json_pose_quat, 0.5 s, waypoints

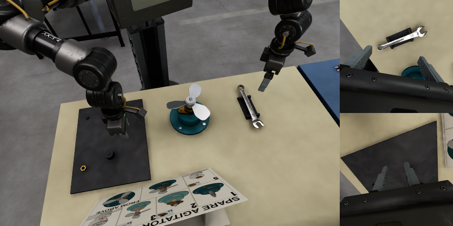R 548 -323 132, 0 0 -100, 93 -38 -1, 36. L 606 225 178, 0 0 -100, 62 -78 0, 110. Camera 908 -285 732, -50 19 -85, 43 90 -5
{"right": {"position": [0.548, -0.323, 0.132], "rotation": [0.003, -0.830, -0.558, 0.000], "gripper": 0.036}, "left": {"position": [0.606, 0.225, 0.178], "rotation": [0.002, -0.944, -0.329, 0.000], "gripper": 0.110}}

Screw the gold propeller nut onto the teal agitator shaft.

{"right": {"position": [0.557, -0.522, 0.079], "rotation": [-0.002, -0.813, -0.582, 0.000]}}
